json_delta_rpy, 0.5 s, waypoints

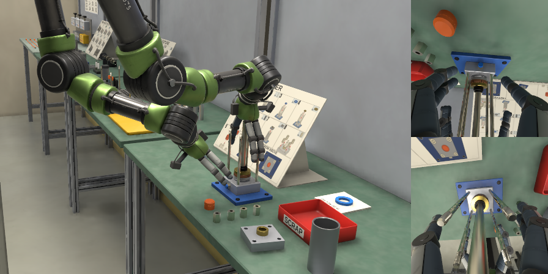R 580 8 137, 2 2 -100, 0 -100 -2, 126, tips 0 -75 146, 12 74 146, -12 74 146. L 497 5 78, 66 0 -75, 0 100 0, 77, tips 0 48 145, 12 -47 147, -12 -47 147. Base. Camera -93 -1102 569, 42 85 -30, 90 -43 4

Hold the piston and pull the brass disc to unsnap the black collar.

{"right": {"position": {"x": -3.9, "y": -2.1, "z": -17.9}, "rotation": {"roll": -0.7, "pitch": 1.1, "yaw": 0.0}, "thumb": {"thumb_x": 0.0, "thumb_y": -0.2, "thumb_z": -0.8}, "index": {"index_x": 0.0, "index_y": -0.6, "index_z": -0.2}, "middle": {"middle_x": 0.0, "middle_y": -0.7, "middle_z": -0.1}}, "left": {"position": {"x": 46.5, "y": 3.0, "z": -10.8}, "rotation": {"roll": -2.1, "pitch": -5.6, "yaw": 2.6}, "grip": 0.62, "thumb": {"thumb_x": 0.0, "thumb_y": 0.5, "thumb_z": 0.3}, "index": {"index_x": 0.0, "index_y": -0.4, "index_z": 0.0}, "middle": {"middle_x": 0.0, "middle_y": -0.4, "middle_z": 0.0}}, "base": {"forward": 0.1, "left": 0.0, "turn_left": 0.0}}
